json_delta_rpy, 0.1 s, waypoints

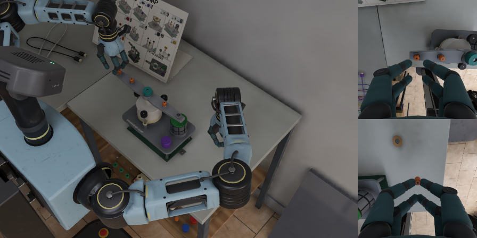R 524 -216 133, 1 0 -100, -6 -100 0, 6, tips 19 -10 130, 19 12 130, -19 5 130, -19 -4 130. L 441 207 257, 0 0 -100, 2 -100 0, 20, tips 19 19 131, 19 -18 131, -19 -18 131, -19 18 131. Base. Camera -98 -599 1230, 43 40 -81, 68 -73 0

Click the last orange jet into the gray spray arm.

{"right": {"position": {"x": -53.3, "y": 87.0, "z": 100.0}, "rotation": {"roll": 0.5, "pitch": 0.5, "yaw": -1.0}, "grip": 0.00, "thumb": {"thumb_x": -0.1, "thumb_y": 25.7, "thumb_z": -15.8}, "index": {"index_x": 0.0, "index_y": -39.0, "index_z": -29.7}, "middle": {"middle_x": 0.0, "middle_y": -36.5, "middle_z": -31.2}, "ring": {"ring_x": 0.0, "ring_y": 37.7, "ring_z": -33.1}}, "left": {"position": {"x": 0.2, "y": 1.0, "z": -0.3}, "rotation": {"roll": -0.1, "pitch": 0.0, "yaw": 0.0}, "thumb": {"thumb_x": 0.0, "thumb_y": -0.8, "thumb_z": 0.2}, "index": {"index_x": 0.0, "index_y": 0.2, "index_z": -0.1}, "middle": {"middle_x": 0.0, "middle_y": 0.5, "middle_z": 0.0}, "ring": {"ring_x": 0.0, "ring_y": -0.5, "ring_z": 0.0}}, "base": {"forward": 0.3, "left": 0.0, "turn_left": 0.0}}
